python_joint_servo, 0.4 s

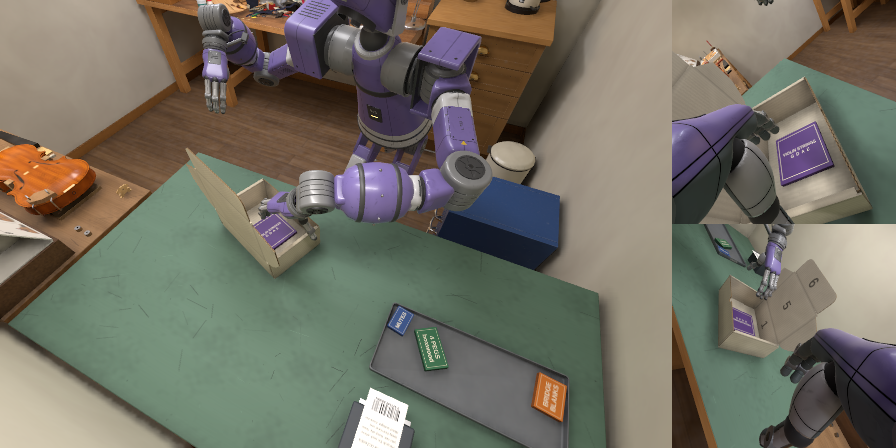R joints 15 53 58 132 95 -96 -27, 339 -363 222, 24 -5 -97, 70 70 14, 64, tips 15 7 124, 21 87 125, 4 86 126, -12 87 122. L joints 109 37 -80 89 107 -66 -44, 519 43 123, 0 0 -100, 2 100 0, 96, tips 15 24 117, 21 -117 117, 4 -118 119, -12 -118 115. Torso joints 401. Base. Camera 842 401 747, -50 -34 -80, -57 82 0
right.servo_j([0.257, 0.921, 1.008, 2.312, 1.656, -1.681, -0.468])
right.gripper.move(0.064)
right.move_thumb(0.015, 0.007, 0.124)
right.move_index(0.021, 0.087, 0.125)
right.move_middle(0.004, 0.086, 0.126)
right.move_ring(-0.012, 0.087, 0.122)
left.servo_j([1.899, 0.638, -1.400, 1.560, 1.862, -1.146, -0.763])
left.gripper.move(0.096)
left.move_thumb(0.015, 0.024, 0.117)
left.move_index(0.021, -0.117, 0.117)
left.move_middle(0.004, -0.118, 0.119)
left.move_ring(-0.012, -0.118, 0.115)
torso.move(0.401)
base.move(0.000, 0.000, 0.000)

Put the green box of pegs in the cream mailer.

right.servo_j([0.258, 0.923, 1.009, 2.311, 1.657, -1.682, -0.468])
right.move_thumb(0.015, 0.008, 0.124)
right.move_index(0.021, 0.086, 0.125)
left.servo_j([1.855, 0.897, -1.339, 1.614, 1.891, -1.156, -0.797])
left.move_thumb(0.015, 0.024, 0.116)
